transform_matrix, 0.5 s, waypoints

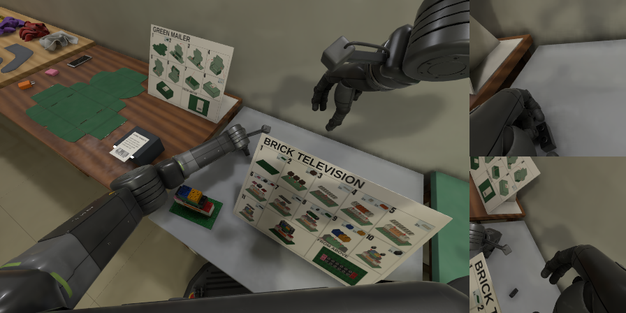R 380 -222 361, 0 0 -100, 100 1 0, 46, tips 15 16 125, 24 77 125, 6 77 126, -10 40 66, -22 39 60. L 589 -91 3, 3 -26 -97, -99 -13 0, 28, tips 16 -17 106, 16 -77 107, 6 -44 74, -10 -40 66, -21 -39 60. Base. Camera 86 -8 635, 58 -4 -81, -7 -100 0
right matrix: -0.005 1.000 -0.005 0.380 1.000 0.005 0.001 -0.222 0.001 -0.005 -1.000 0.361; gripper: 0.046; thumb: 0.015 0.016 0.125; index: 0.024 0.077 0.125; middle: 0.006 0.077 0.126; ring: -0.010 0.040 0.066; little: -0.022 0.039 0.060
left matrix: 0.121 -0.992 0.032 0.589 -0.958 -0.125 -0.259 -0.091 0.261 0.001 -0.965 0.003; gripper: 0.028; thumb: 0.016 -0.017 0.106; index: 0.016 -0.077 0.107; middle: 0.006 -0.044 0.074; ring: -0.010 -0.040 0.066; little: -0.021 -0.039 0.060
base: 0.000 0.000 0.000

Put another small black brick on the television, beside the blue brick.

right matrix: -0.005 1.000 -0.004 0.379 1.000 0.005 0.000 -0.221 0.000 -0.004 -1.000 0.361; thumb: 0.015 0.016 0.124; index: 0.024 0.078 0.125; middle: 0.006 0.078 0.125; little: -0.021 0.039 0.060
left matrix: 0.121 -0.992 0.034 0.589 -0.960 -0.125 -0.251 -0.091 0.254 -0.002 -0.967 0.003; gripper: 0.009; thumb: 0.017 -0.030 0.106; index: 0.017 -0.062 0.107; middle: 0.006 -0.043 0.074
